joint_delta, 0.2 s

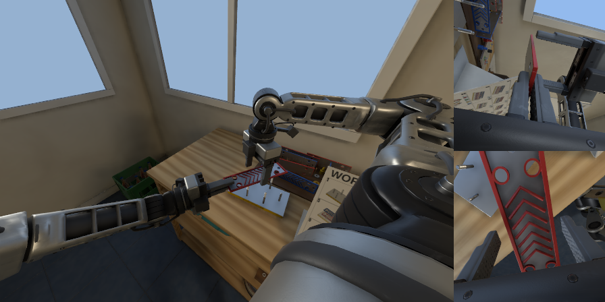R joints 88 91 -84 131 -87 93 -32, 298 -350 1005, 0 0 -100, -95 31 0, 76. L joints 85 -9 -126 73 -125 -43 121, 327 -266 990, -31 -95 1, 0 1 100, 5. Torso joints 441. Base. Camera 105 -58 1329, 60 -54 -59, -67 -75 0

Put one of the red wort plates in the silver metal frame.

R493506495506493491505460 L499500500499500498499495 B500500500
